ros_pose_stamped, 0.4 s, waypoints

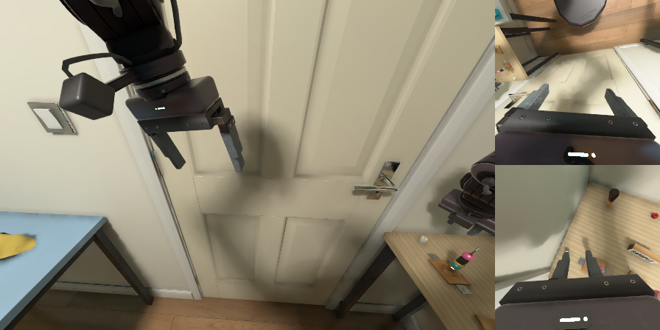R 366 -669 147, 14 -50 -85, -96 -27 0, 31. L 387 25 406, 13 -25 -96, 44 88 -17, 110. Base. Camera 142 -13 550, 84 -11 -53, -13 -99 0
right_pose: {position: {x: 0.3656, y: -0.6685, z: 0.1472}, orientation: {x: 0.768, y: -0.580, z: 0.216, w: 0.166}}
right_gripper: {position: 0.0306}
left_pose: {position: {x: 0.3874, y: 0.0247, z: 0.4062}, orientation: {x: 0.220, y: 0.965, z: -0.111, w: 0.091}}
left_gripper: {position: 0.1100}
base: {forward: 0.0000, left: 0.0000, turn_left: 0.000}

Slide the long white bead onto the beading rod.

right_pose: {position: {x: 0.4105, y: -0.6806, z: 0.0505}, orientation: {x: 0.804, y: -0.526, z: 0.231, w: 0.153}}
left_pose: {position: {x: 0.3876, y: 0.0242, z: 0.4061}, orientation: {x: 0.220, y: 0.965, z: -0.111, w: 0.091}}
base: {forward: 0.0001, left: -0.0001, turn_left: 0.000}
